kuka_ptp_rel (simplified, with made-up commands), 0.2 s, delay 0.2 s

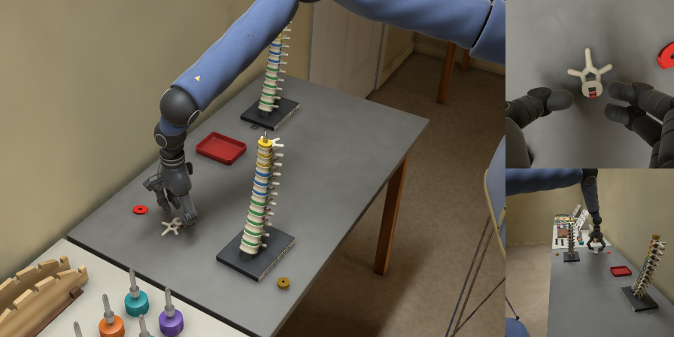R joints 104 14 -133 75 -54 22 -158, 921 -116 41, 0 0 -100, 66 -75 0, 37, tips 0 -30 158, 15 29 160, -15 29 160. Torso joints 617. Base. Camera 597 1093 1183, 8 -78 -62, -99 -11 0

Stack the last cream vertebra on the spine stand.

PTP_REL {A1 -0.94, A2 -0.21, A3 -0.19, A4 -0.56, A5 0.53, A6 -0.46, A7 -0.05}
GRIP(36.7)
